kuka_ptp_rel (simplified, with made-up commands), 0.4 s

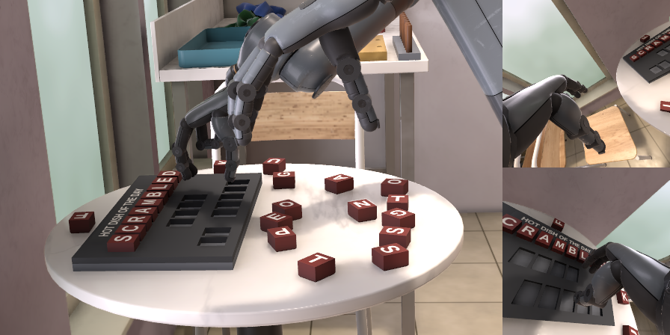R joints 25 79 -56 113 24 -55 88, 554 -358 59, 2 0 -100, 92 -39 2, 52, tips 17 13 124, 27 81 125, 6 81 125, -13 40 66. L joints 10 -2 -33 139 -19 -115 23, 426 100 235, 0 0 -100, -100 0 0, 96, tips 17 13 122, 29 -106 123, 6 -107 125, -18 -107 121. Torso joints 603. Base. Camera 468 872 419, 2 -96 -28, -100 0 -6

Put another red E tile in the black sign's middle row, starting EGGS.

R: PTP_REL {A1 -2.41, A2 -10.57, A3 -2.29, A4 12.40, A5 -8.60, A6 -29.32, A7 19.50}
R: GRIP(51.7)
L: PTP_REL {A1 -0.07, A2 0.03, A3 -0.02, A4 0.01, A5 0.00, A6 0.06, A7 0.01}
